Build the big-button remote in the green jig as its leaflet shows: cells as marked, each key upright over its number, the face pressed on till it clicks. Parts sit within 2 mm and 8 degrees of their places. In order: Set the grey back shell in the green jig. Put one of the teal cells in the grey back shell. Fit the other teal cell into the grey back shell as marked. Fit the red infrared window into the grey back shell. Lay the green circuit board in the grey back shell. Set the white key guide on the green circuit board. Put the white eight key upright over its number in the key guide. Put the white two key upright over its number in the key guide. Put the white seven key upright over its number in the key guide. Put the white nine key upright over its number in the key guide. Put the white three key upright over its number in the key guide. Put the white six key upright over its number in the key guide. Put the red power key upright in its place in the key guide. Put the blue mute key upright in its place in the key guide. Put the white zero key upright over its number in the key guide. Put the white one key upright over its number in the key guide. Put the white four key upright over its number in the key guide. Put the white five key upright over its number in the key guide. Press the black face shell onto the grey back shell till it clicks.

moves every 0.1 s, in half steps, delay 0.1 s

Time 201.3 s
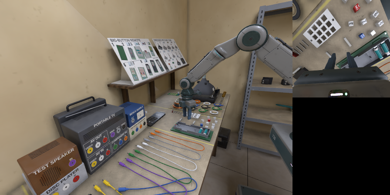C519 R557610453500600500527499404035e608501403

R461500611501552502500
R462500607502550501500
R465502602502548499500
R467504597500546500500
R470506585501540502500
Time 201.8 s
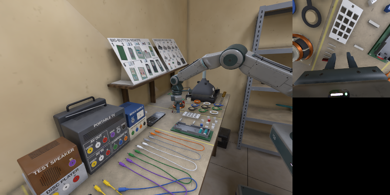C519 R548610479501600499485500401035e600522415

R478510562501530502500
R486512537501518502500
R492510517
R498502507502502499500
hold
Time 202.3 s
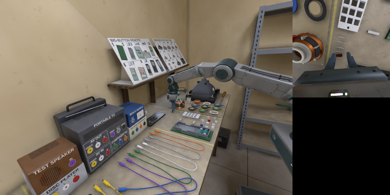C519 R545612488500600500470500405035e599534422

hold
hold
R502504506501502502500
R501508510500504500500
R502512514500504500500
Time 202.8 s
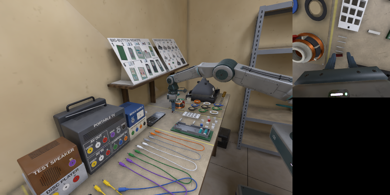C519 R545613489500600500469500405035e599535422

R501516512500504500500
R502516506
R501516502
hold
R500504500
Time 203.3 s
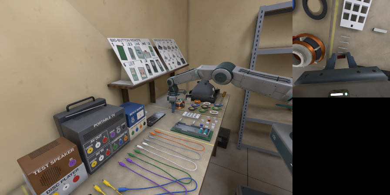C519 R545616491500600500467500406035e599538424

R500500500
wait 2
R500500500500500500490
hold
R500500500
hold
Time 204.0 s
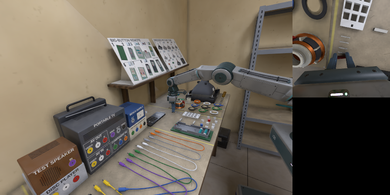C519 R545616491500600500467500406027e599538424

R500496500
R500488500
R500478500
R499472498
R498468480498504501500
R497464453498506501500
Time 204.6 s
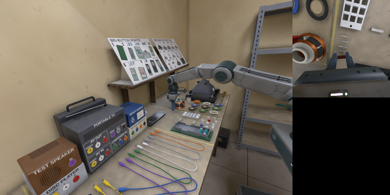C519 R545611490500600500466500406027e599534423

R494468423497510503500
R494480398497514503500
R492494384494516502500
R491498380496516501500
R491498382494518502500
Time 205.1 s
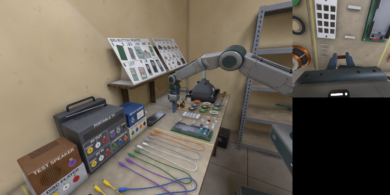C519 R543607465497600497456496410027e599514407

R493498381495518504500e500446427
R492498386494516502500
R492500392496514501500
R494502412496512501500
R495504439496508501500
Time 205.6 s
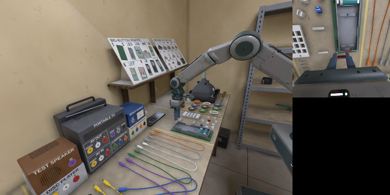C519 R541607438494600494444492418027e599503391

R497502468498504501500
R501502487
R501500498
hold
hold
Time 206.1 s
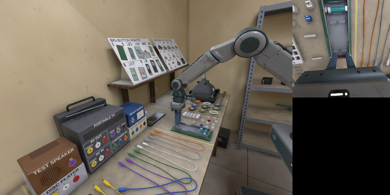C519 R540608434494600493443491419027e600502389

R500504500
R500508500
R500510500501500502500
R501510502
R501510502
R500510500
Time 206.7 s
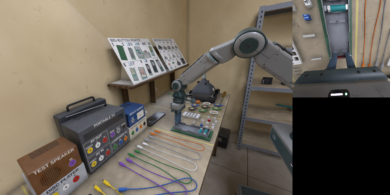C519 R540609434493600494443491419027e599503390

R500510500
R498510501
R499508502
R499504504
R501504504505502496500
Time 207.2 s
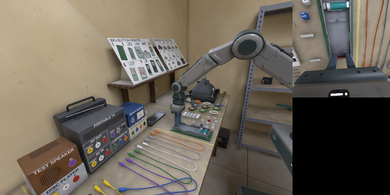C519 R540612434493600493443491419027e598504390

R499508502510502493500
R497510497512500492500
R499510498510498493500
hold
hold
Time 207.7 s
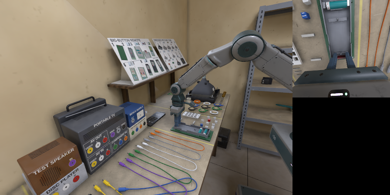C519 R540613435498600501442500418028e596505386

R500506500
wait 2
R500498500
R500488500
R500480500
R500476500
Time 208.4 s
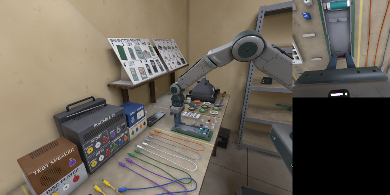C519 R540611435499600501442500418027e596505386

R500486500
R500494500
hold
hold
R500500500495502504500
R500500500491502507500
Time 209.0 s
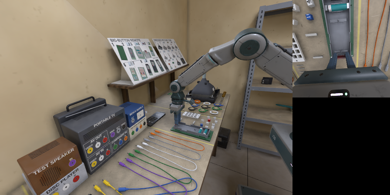C519 R540609434498600500442499418027e597504386

R502500501488500508500
R502502499490500507500
R501506498493500504500
R499508498
R498510501
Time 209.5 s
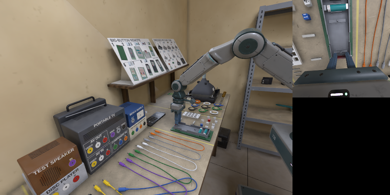C519 R540610434493600493442491419027e599503390

R499510502
R499508504
R501506504
R499506504505500496500
R499508502510500493500
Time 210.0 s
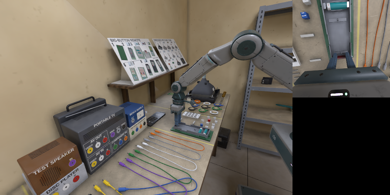C519 R540612435494600494442492419027e598505390

R498510499512500492500
R498510499510500493500
R498508501
hold
hold
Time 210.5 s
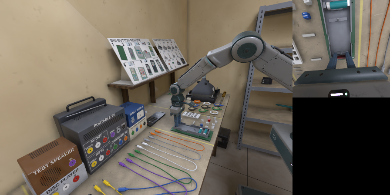C519 R540613435499600500442500419027e595506386

R498498501
R498490501
R498480501
R501476502
R501484502
hold
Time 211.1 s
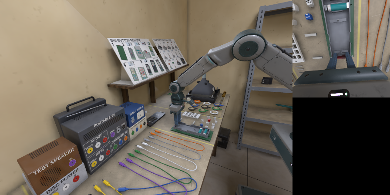C519 R540610435499600500442500419027e597504386

hold
R500500500497500503500
R500500500491500507500
R502500499490502509500
R501502498490500509500
R501504498493500506500
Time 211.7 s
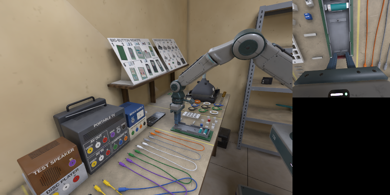C519 R540610435495600496442493419027e599503389

R500508500
R498510501
R498512501
R499508504
hold
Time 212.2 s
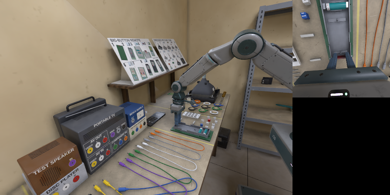C519 R540612435493600493442490419027e598504391

R499506504505500495500
R497508503510500491500
R496512501512500492500
R496510501511500495500
R499508502
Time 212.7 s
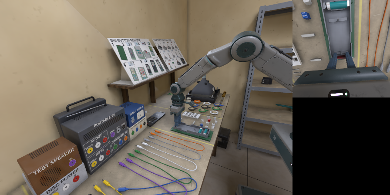C519 R540614435498600499442498419027e596506387

R498504501504500499500
hold
hold
R498502501
R498500501500500500506
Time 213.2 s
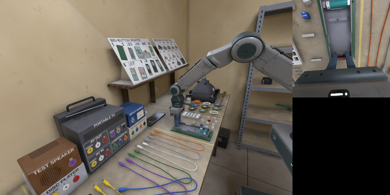C519 R540614435499600501442500419027e595506387

hold
hold
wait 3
R498492501
R501484502
R507476504500502500500
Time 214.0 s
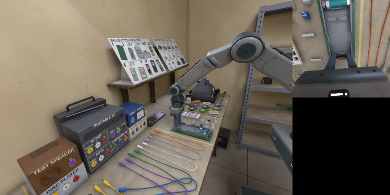C519 R540613435499600501442500419033e596506386

R519472507502504501500
R546464514504508499500
R571456521506512498536
R591452528506516498500
R603452531508518498500e553444481
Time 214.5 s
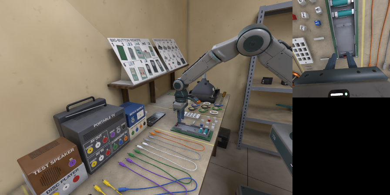C519 R550605438500600504437503423051e604496384

R607450532508520498500e556448478
R605450532510520497500e559450481
R605450532510520497500e562454484
R607450532508518498500e563456486
R605450532508518500500
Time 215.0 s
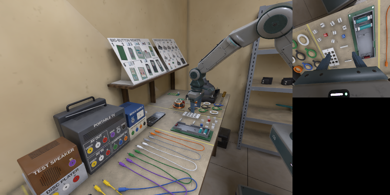C519 R576592446502599511425509435069e619484380

R605450532508518500500
R605450532510518499500
R605450532510520497500
R605452532508520500500
R605452532508518500500
